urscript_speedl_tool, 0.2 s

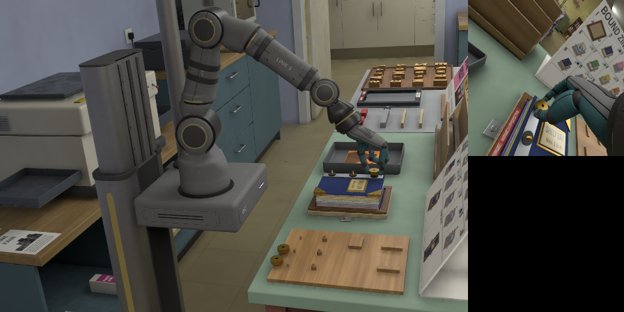R 277 517 1245, 0 100 1, 88 1 -48, 9, tips 13 25 104, 13 55 106, 5 38 53. Base. Camera 588, -3 34 94, 99 10 0

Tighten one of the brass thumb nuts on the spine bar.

speedl(in_tool([-0.001, 0.006, -0.003, -0.03, 0.00, 1.17]), a=5)
rq_move(255)
set_thumb([0.000, 0.000, 0.000])
set_index([0.000, 0.000, 0.000])
set_middle([0.000, 0.000, 0.000])
set_base([0.000, 0.000, 0.00])
